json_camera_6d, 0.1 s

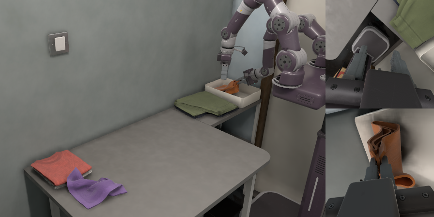R 490 -175 2208, -59 23 77, 33 94 -3, 9. L 324 -174 1799, -3 90 43, 26 -41 87, 49. Base. Camera 1667, 2 -90 -43
{"right": {"position": [0.490, -0.175, 2.208], "rotation": [0.733, -0.242, 0.636, 0.335, 0.942, -0.027], "gripper": 0.009}, "left": {"position": [0.324, -0.174, 1.799], "rotation": [-0.966, -0.137, 0.221, 0.258, -0.410, 0.875], "gripper": 0.049}, "base": [0.000, 0.000, 0.000]}

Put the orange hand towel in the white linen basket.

{"right": {"position": [0.496, -0.167, 2.207], "rotation": [0.740, -0.228, 0.632, 0.374, 0.922, -0.105], "gripper": 0.004}, "left": {"position": [0.324, -0.174, 1.799], "rotation": [-0.966, -0.137, 0.221, 0.258, -0.410, 0.875], "gripper": 0.049}, "base": [0.000, 0.000, 0.000]}
